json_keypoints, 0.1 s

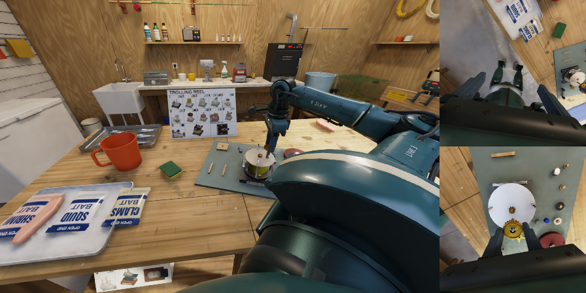R 262 -540 172, -1 1 -100, 62 -79 -1, 41. L 352 19 513, 0 0 -100, 0 -100 0, 110. Base. Head -47 35. Camera 89 -65 493, 55 -60 -57, -74 -68 0
{"right": {"points": [262.4, -541.2, 291.7, 242.9, -516.4, 172.0, 280.6, -564.2, 171.5]}, "left": {"points": [351.9, 19.5, 632.6, 351.9, -45.6, 512.6, 352.0, 84.4, 512.6]}, "base": [0.0, 0.0, 0.000], "head": [-0.828, 0.609]}

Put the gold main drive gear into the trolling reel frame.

{"right": {"points": [262.1, -541.1, 286.4, 244.7, -518.7, 166.6, 278.7, -561.9, 166.2]}, "left": {"points": [351.9, 19.5, 632.5, 352.0, -45.6, 512.6, 352.0, 84.4, 512.5]}}
